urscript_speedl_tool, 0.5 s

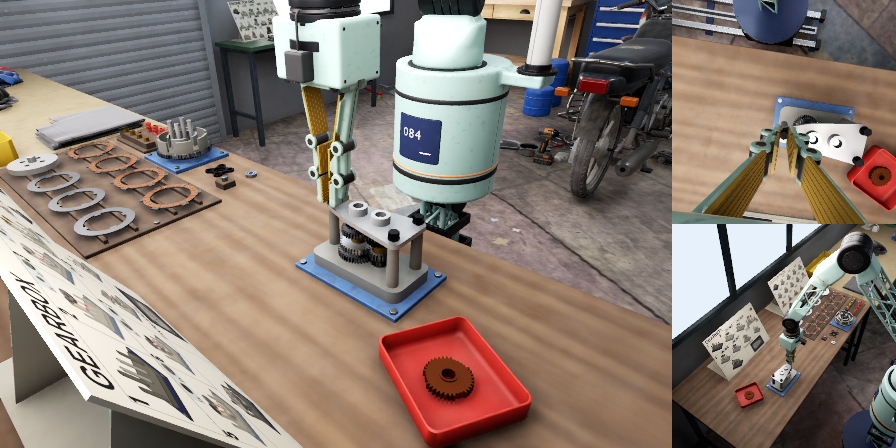R -15 300 623, 0 100 0, 73 0 -68, 12. Base. Camera 1245, -2 50 86, 100 3 0

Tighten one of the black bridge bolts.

speedl(in_tool([-0.001, 0.000, 0.001, 0.00, 0.00, 1.50]), a=5)
rq_move(255)
set_base([0.000, 0.000, 0.000])
